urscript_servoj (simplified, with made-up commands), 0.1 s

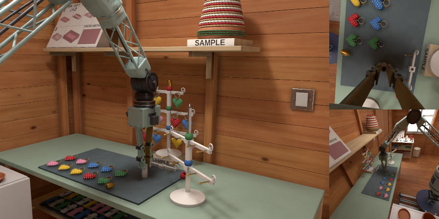R joints -2 46 96 0 38 92, 855 28 72, 0 0 -100, 100 0 0, 23. Torso joints 157. Base. Camera -80 -737 510, 80 57 -17, 58 -81 1
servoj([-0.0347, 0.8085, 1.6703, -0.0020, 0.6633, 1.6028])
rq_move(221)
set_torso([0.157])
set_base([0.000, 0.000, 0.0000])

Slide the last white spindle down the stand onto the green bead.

rq_move(241)
